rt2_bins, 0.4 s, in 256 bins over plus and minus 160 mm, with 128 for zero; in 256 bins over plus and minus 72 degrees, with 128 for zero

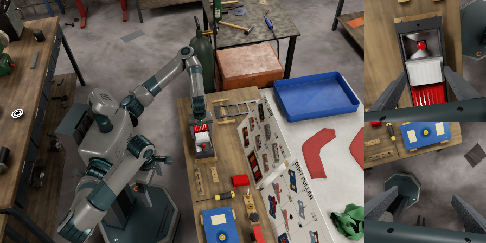R 417 -299 446, 0 0 -100, 0 -100 0, 128. L 448 275 78, 0 0 -100, -93 -38 0, 88. Base. Camera 805 -856 1541, -25 62 -75, 96 26 -11

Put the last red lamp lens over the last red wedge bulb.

0 128 128 128 128 128 128 0 176 88 154 128 128 128 80 128 128 128
